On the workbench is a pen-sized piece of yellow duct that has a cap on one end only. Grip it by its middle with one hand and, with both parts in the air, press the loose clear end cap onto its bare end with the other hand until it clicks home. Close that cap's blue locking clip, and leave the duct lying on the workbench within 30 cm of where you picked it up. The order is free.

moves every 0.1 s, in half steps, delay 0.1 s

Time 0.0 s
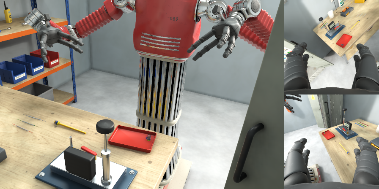C528 R423573474564535432426507434126t518426647i518574647m482574647r482426647e401587587 L553557440436554445460538583126t518574647i518426647m482426647r482574647e654571494

R500498502 L500498502
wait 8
R502498498 L498498500
R505502489501500506500t500504500i500496500m500496500r500504500 L489504495501504496500t500496500i500504500m500504500r500496500
R509510479504500514500t500507500i500493500m500493500r500507500 L478514489503506494500t500493500i500508500m500508500r500492500
R516516468505498520500t500510500i500490500m500490500r500510500 L465522482505510489500t500490500i500510500m500510500r500490500
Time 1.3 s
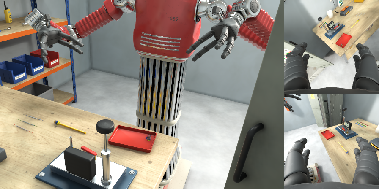C528 R424575472563539432425505434124t518430647i518570647m482570647r482430647e401587584 L550558439436556447463538585124t518570647i518430647m482430647r482570647e654569492

R519520459505498522500t500510500i500490500m500490500r500510500 L457528479506512487500t500489500i500510500m500510500r500490500
R519522459507498523500t500509500i500489500m500489500r500511500 L455530480506514487500t500491500i500510500m500510500r500490500
R519522459507498525500t500507500i500489500m500489500r500511500 L455532482508514487500t500493500i500511500m500511500r500489500
R519522461507498523500t500505500i500489500m500489500r500511500 L457532481508514487500t500495500i500511500m500511500r500489500
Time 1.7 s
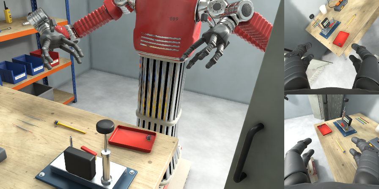C528 R428580463556552436427495432099t518442647i518557647m482557647r482443647e400584575 L541566435438565456475536590100t518558647i518443647m482443647r482557647e644570482

R519524463507498523500t500505500i500489500m500489500r500511500 L455534482508514487500t500495500i500511500m500511500r500489500
R519524463507498525500t500506500i500489498m500489498r500511498 L455536482508514487500t500494500i500511500m500511500r500489500
R519524463507496525500t500507500i500489494m500489494r500511494 L457536481506514487500t500493500i500511500m500511500r500489500
R518524465507496525500t500508500i500489490m500489490r500511490 L459536481506516487500t500492500i500512500m500512500r500488500
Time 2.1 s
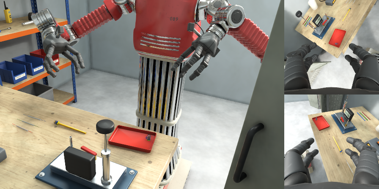C528 R432587454547565440430486430079t518449647i518543645m482543645r482457645e402582564 L531574431440573467488533594080t518551647i518455647m482455647r482545647e632574473

R518524465507496523500t500509498i500490487m500490487r500510487 L461536483509516489500t500491500i500512500m500512500r500488500
R518524467509496523500t500509494i500490489m500490489r500510489 L462536485509514489500t500491500i500512500m500512500r500488500
R518524467509496523500t500509491i500496493m500496493r500504493 L464538485506514487500t500491500i500506500m500506500r500494500
R516526470507496523500t500509488i500497497m500497497r500503497 L464536485506514487500t500491500i500505500m500505500r500495500
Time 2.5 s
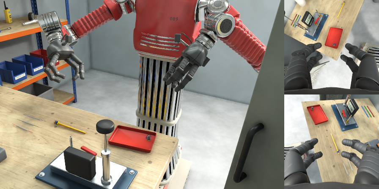C528 R435593447536576446435479427055t518460642i518531632m482531632r482469632e405580554 L523583427444580478502527596056t518541647i518468647m482468647r482532647e621575468

R516526470507496523500t500510489i500497499m500497499r500503499 L466536484509514489500t500491500i500504500m500504500r500496500
R514526472509496523500t500509494i500499500m500499500r500501500 L466536486509516489500
R514526472509496523500t500504502i500492497m500492497r500508497 L468538486509516489500t500495500e448508485
R515528474509496523500t500495504i500499500m500499500r500501500 L470540486507514489500t500498499i500502499m500502499r500498499
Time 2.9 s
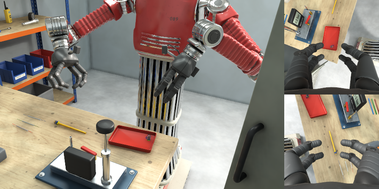C528 R438600441524584452442473423042t518471633i518528630m482528630r482472630e409578545 L516592424450586490515520597044t518532647i518472647m482472647r482528647e611576464

R515530474509496523500t500498498 L470540486507514489500t500495499i500508498m500508498r500492498
R513528476509496523500t500502495i500502501m500502501r500498501 L474536487509516489500t500498500i500501500m500501500r500500499
R511528478511494523500 L474538489509516489500t500498500i500502500m500502500r500498500
R509530479511494523500i500494498m500494498r500506498 L476540489509516489500i500496501m500496501r500504501
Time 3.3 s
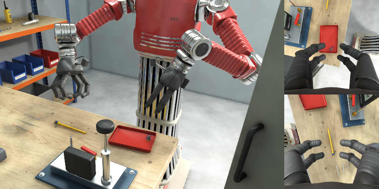C528 R440607435511591459450470419041t518470631i518528630m482528630r482472630e414576536 L510601421457590501528512595037t518528646i518475646m482475646r482525646e600576461

R510532481511494523500t500502500i500501500m500501500r500499500 L478540489509516489500
R508534483511494523500i500501500m500501500r500499500 L483540490509516489500
R506532485511496521500i500503501m500503501r500497501 L487536492507514491500
R503526492508496517500 L491528493505512493500
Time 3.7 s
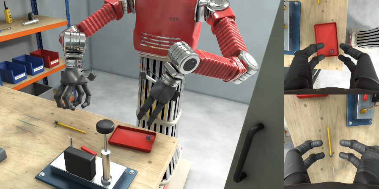C528 R441615431498595467458469414039t518472631i518527630m482527630r482473630e421574528 L506610419465593512540503592040t518528646i518473647m482473647r482528646e590575460

R504518497506496513500 L496520497505508495500
R502508500 L498508500502504498500
L500502502500502498500
hold
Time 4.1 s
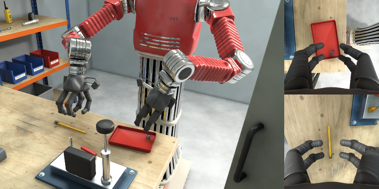C528 R441618430492595470462469413039t518472631i518528630m482528630r482472630e423573526 L505613418468593516544500590040t518528646i518472647m482472647r482528646e587574459

hold
hold
hold
R501496504 L503494504
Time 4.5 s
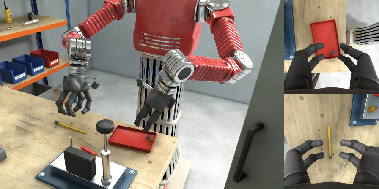C528 R441618430493595470462469413039t518472631i518528630m482528630r482472630e423573526 L505613418468593516544500590040t518528646i518472647m482472647r482528646e587574459

R503494504
hold
hold
hold
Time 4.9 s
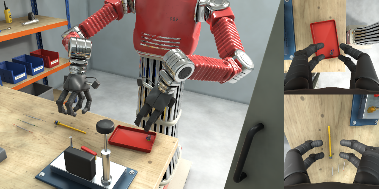C528 R441617431493595470462469413039t518472631i518528630m482528630r482472630e423573526 L505613418468593516544500590040t518528646i518472647m482472647r482528646e587574459

R496508499512500498500t500503500i500498500m500498500r500502500 L500508502t500499500i500502500m500502500r500498500
R489518495522500495500t500506500i500495500m500495500r500505500 L500520502t500495500i500505500m500505500r500495500
R487526492527500492500i500492500m500492500r500508500 L500528502t500492500
R487532494529500492500t500506500i500495500m500495500r500505500 L500528500t500496500i500505500m500505500r500495500
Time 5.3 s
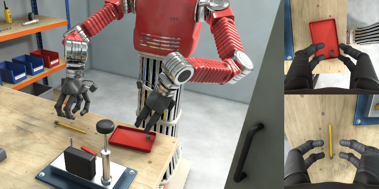C528 R439621430496598483461482410031t518477631i518524630m482524630r482476630e428570521 L505617418468593516544500590032t518524646i518476647m482476647r482524646e587576460

R489538495526500495500t500502500i500495500m500495500r500505500 L498528502t500496500i500505500m500505500r500495500
R492542497520500497500i500495500m500495500r500505500 L500530502500498500500t500499500i500502500m500502500r500498500
R496538499512502498500t500501500 L500526502t500494499i500508498m500508498r500492498
R498528502t500503500 L500518502t500499500i500501500m500501500r500499500
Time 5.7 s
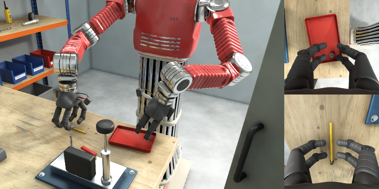C528 R438631429499600498460498408022t518480631i518518630m482518630r482482630e439566512 L505624418468593516543500590024t518520646i518480646m482480646r482520646e587578461

R498520502502500500500t500501500i500499500m500499500r500501500 L501512504t500498499i500503499m500503499r500497499
R498514502t500502498i500496498m500496498r500504498 L501508504t500494498i500510497m500510497r500490497
R500506500t500501500i500499500m500499500r500501500 Lt500499500i500501500m500501500r500499500
R500502502t500501500i500499500m500499500r500501500 Lt500496499i500506498m500506498r500495498
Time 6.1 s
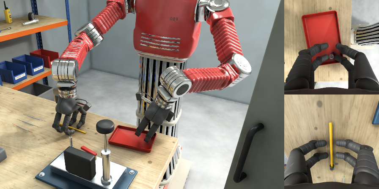C528 R437634429500600499460499408017t518482629i518515629m482515629r482485629e442566511 L505626418468593515543500590012t518515645i518488644m482486645r482514645e587579461

Rt500502500i500497499m500497499r500503499 Lt500504502i500494502m500495502r500505502
R500502502t500504499i500495498m500495498r500505498 Lm500494502r500506502
Rt500503499i500496498m500496498
Rt500503500i500496499m500496499r500504499 Lt500499501i500500501m500500501r500500501
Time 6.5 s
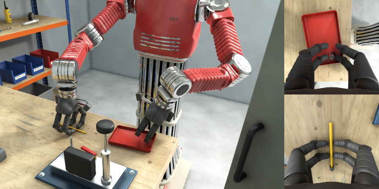C528 R437634429500600499460499408010t518486628i518512628m482512628r482489628e442566511 L505626418468593515543500590020t518518647i518483646m482482647r482519647e587579461

Rt500507498i500490496m500490496r500510496 Lt500495500i500504500m500505500r500495500
Rt500512494i500483490m500483490r500516490 L500498500
Rt500511494i500483489m500483489r500517489 Lt500494500i500505500m500506500r500494500
Ri500485491 Lt500495500i500504500m500505500r500495500
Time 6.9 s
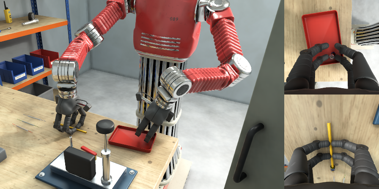C528 R437634429500600499460499408001t518490627i518507627m482508627r482492627e442566511 L505626418468593515543500590011t518513647i518486646m482486647r482515647e587579461

Rm500484490r500516491 Lt500495500i500504500m500505500r500495500
Lt500495499i500505500m500500499r500500499
Lt500495500m500500499r500500499
Ri500486490 Lt500495500i500504500
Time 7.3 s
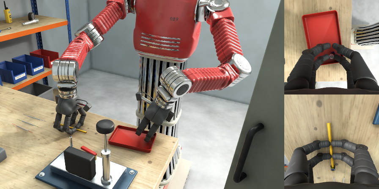C528 R437634429499600499460499408000t518490627i518507627m482508627r482492627e442566511 L505626418468593515543500590000t518507646i518491646m482486647r482514647e587579461

Li500505500
Lt500496497i500508496m500509496r500490496
Lt500494496i500511494m500513495r500487495
Lt500499498i500504497m500506498r500494498
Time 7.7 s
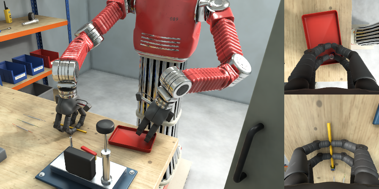C528 R437634429499600499460499408000t518490627i518507627m482508627r482492627e442566511 L505626418468593516543500590000t518505646i518494646m482487646r482513646e587579461

hold
Li500503499
R500498502 L500496502t500498499
R500494502498500500500 L500488502e498502502
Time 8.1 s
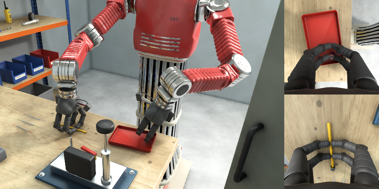C528 R437634429499600499460499408000t518490627i518507627m482508627r482492627e442566511 L505626418468593516543500590000t518506646i518493646m482487646r482513646e587579461

R500488502496500501500 L500478502502498502500e498500500
R502480502494500499500 L496466503507494505500e500496498
R504470501490500499500 L494456503511490509500e502494498
R506464501486498498500 L490452503516484514500
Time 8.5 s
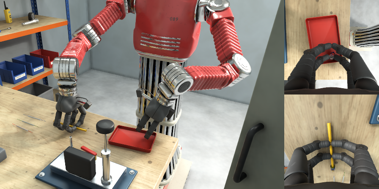C528 R438631429499600495460495408000t518491627i518507627m482508627r482492627e437568514 L504620419464591518539497592000t518506646i518493646m482487646r482513646e587578461

R508462503483496494500 L486452504520480517500
R511464505485496492500e460508530 L487460506523478519500
R510466503485496492500i500485489r500516489 L486466504523476519500
R510472503483496492500 L486472504523476519500
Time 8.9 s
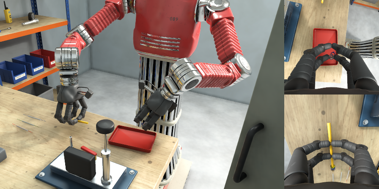C528 R440624429504598483462486408000t518491627i518507627m482508627r482492627e428570521 L501612419448582525525486596000t518506646i518493646m482487646r482513646e588579462

R512476502483496492500 L485474506523478519500
R512478502485496490500 L485476506523478519500
R512478500485494490500 L485476506523478519500
R512482502485494490500 L485478506523476519500
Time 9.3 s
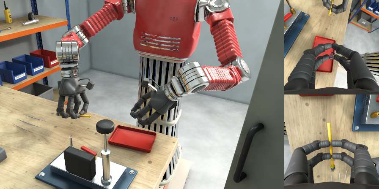C528 R442619429511595472464477409000t518491627i518507627m482508627r482492627e423574526 L497607420433569528512473595000t518506646i518493646m482487646r482513646e589583464

R514480500485496490500 L483480506525476519500
R512484502485496490500 L483482506523478519500
R514484500485494490500 L483482506523478519500
R512484500485494490500 L483484506523478519500
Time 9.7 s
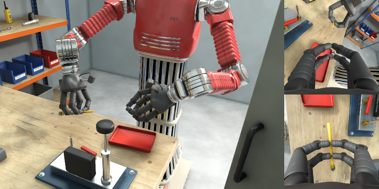C528 R445616428519590461466469411000t518491627i518507627m482508627r482492627e420577531 L493603421420554526501457590000t518506646i518493646m482487646r482513646e591589467

R512484502485494490500 L481484507523476519500
R512486502485494490500 L481486509523476519500
R514488502485494490500 L481486509523478519500e496538531
R514486500485496490500 L479488507523478519500
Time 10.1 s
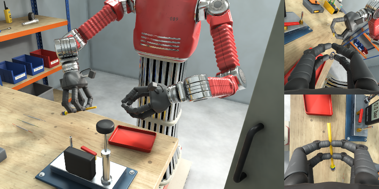C528 R448613428528583452467462414000t518491627i518507627m482508627r482492627e418581535 L488600422410538519493442581000t518506646i518493646m482487646r482513646e591596473

R512488500487496490500 L477488507523478519500
R510488501487494490500 L477490509523476519500
R510490503489496491500 L475490509523476519500
R508492503491498495500 L473494510523478519500
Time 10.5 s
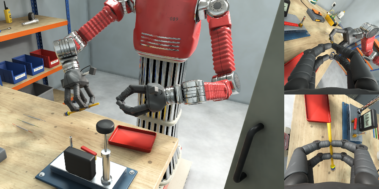C528 R451612428534577447467457416000t518491627i518507627m482508627r482492627e418583538 L483598423404524510489429570000t518506646i518493646m482487646r482513646e590602478

R506494501493498495500 L469496508523478519500
R504496501 L469498508520480517500
L469500508518482514500
L469504508511488511500
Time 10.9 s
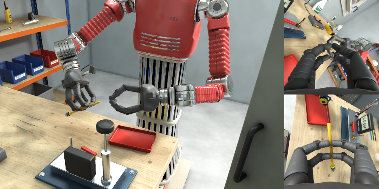C528 R452611428537574444466455417000t518491627i518507627m482508627r482492627e418585540 L476597424401510496490417554000t518506646i518493646m482487646r482513646e586609487

L471506508507492507500
L482504504
L494500503
hold
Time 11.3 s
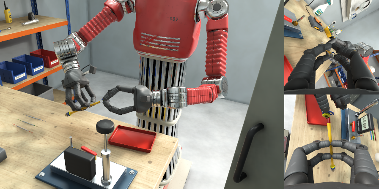C528 R452611428537574444466455417000t518491627i518507627m482508627r482492627e418585540 L472598424400507493491415551000t518506646i518493646m482487646r482513646e583611489

hold
L494498503498494502500
L490498501497490506500
L490500503
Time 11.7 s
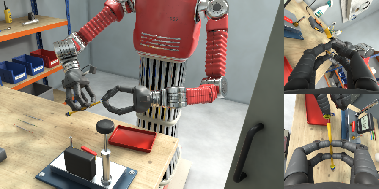C528 R452611428537574444466455417000t518491627i518507627m482508627r482492627e418585540 L471599424401505489491415552000t518506646i518493646m482487646r482513646e582612491

Rt500507496i500485488m500485491 L492500503498498502500
L494500501
L494498501
L496496503
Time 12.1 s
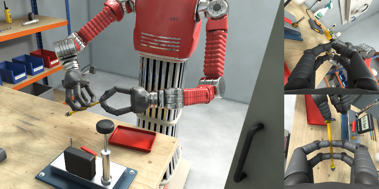C528 R452611428537574444466455417000t518490627i518507627m482508627r482492627e418585540 L469599424401504489491415552000t518506646i518493646m482487646r482513646e581612492

L499496504
L499494504499498496500
L499492506497496492500
L497490506494492485500
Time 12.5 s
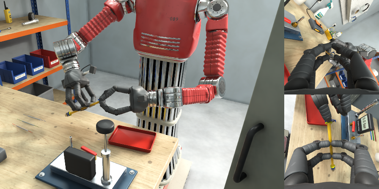C528 R452611428537574444466455417000t518490627i518507627m482508627r482492627e417585540 L469599425401506487488416553000t518506646i518493646m482487646r482513646e581612491

L497492508491488479500e513494492
L497490506491486477500e505496493
L495492507493486477500
L495494505494490483500
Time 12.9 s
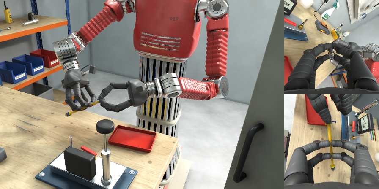C528 R452611428537574444466455417000t518490627i518507627m482508627r482492627e417585540 L468598426405521477469423555000t518506646i518493646m482487646r482513646e583611490

L494496503494492489500
hold
hold
hold
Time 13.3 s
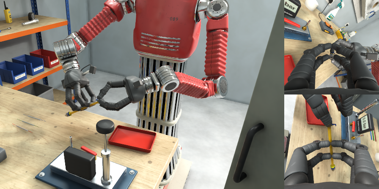C528 R452611428537574444466455417000t518490627i518507627m482508627r482492627e417585540 L467598426407526473463426556000t518506646i518493646m482487646r482513646e582611490

L496500503
L492502503
L488502504
L488502502
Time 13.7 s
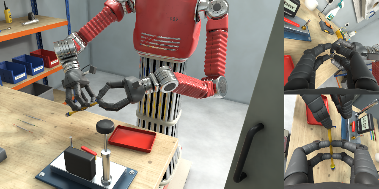C528 R452611428537574444467455417000t518490627i518507627m482508627r482492627e417585540 L466599426407525473464426556000t518506646i518493646m482487646r482513646e581611490

L490502501
L490502503
R500496500500500502500 L490502503
L490504503
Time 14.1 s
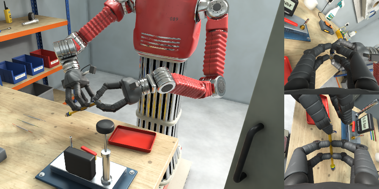C528 R451611428537574444467455417000t518490627i518507627m482508627r482492627e417585540 L464600426407525473464426556000t518506646i518493646m482486646r482513646e579611490

R504496501 L490504503
hold
L494502503r500496499
L496500503
Rt500507498r500517488 L502496502
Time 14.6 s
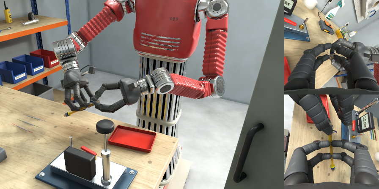C528 R451611428537575444467455417000t518491627i518507627m482508627r482492627e417585540 L463600426407525473464426556000t518506646i518493646m482486646r482512646e579611490

L508494501
L512492502
L512492502
L512490500
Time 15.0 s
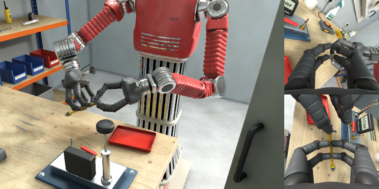C528 R452611428537574444467455417000t518490627i518507627m482508627r482492627e418585540 L465599426407525473464426556000t518506646i518493646m482486647r482513646e580611490

L512490500
hold
hold
hold
